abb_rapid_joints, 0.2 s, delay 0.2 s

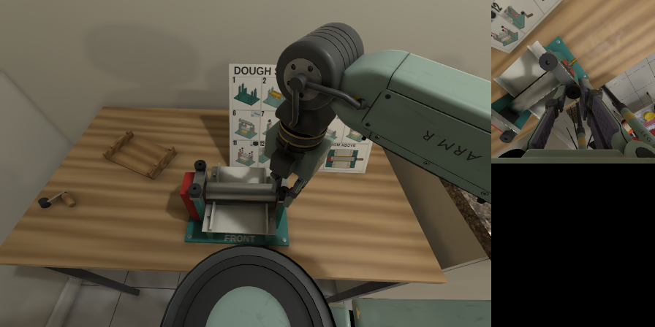R joints 99 110 -54 142 -49 94 89, 449 -69 982, -1 0 -100, -62 -78 0, 23. Torso joints 618. Base. Head 2 52. Camera 231 2 1340, 62 2 -79, 3 -100 0
MoveAbsJ [98.6,110.5,-54.2,141.6,-49.2,93.9,89.5], vmax, fine, tool0;
g_MoveTo 23.3;
Set_torso [617.5];
Set_base [0.0,0.0,0.0];
Set_head [1.6,52.0];

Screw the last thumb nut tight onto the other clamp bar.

MoveAbsJ [98.0,110.3,-54.0,141.4,-49.1,94.6,113.6], vmax, fine, tool0;
g_MoveTo 15.6;
Set_torso [616.0];
Set_base [0.2,-0.1,0.0];
